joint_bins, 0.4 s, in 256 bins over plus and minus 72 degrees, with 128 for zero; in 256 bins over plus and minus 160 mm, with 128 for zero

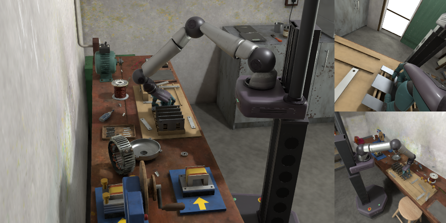R joints 34 76 32 69 -54 86 -168, 489 -231 39, 2 -24 -97, -100 -8 0, 28, tips 16 17 107, 16 77 107, 6 44 74, -10 40 66, -21 39 60. Torso joints 736. Base. Camera 387 1650 994, 4 -89 -46, -100 -5 2

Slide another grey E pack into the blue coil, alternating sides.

127 130 127 126 128 127 128 75 128 128 128 128 128 128 128 128 128 128 128 128 128 128 128 128 128 128 128
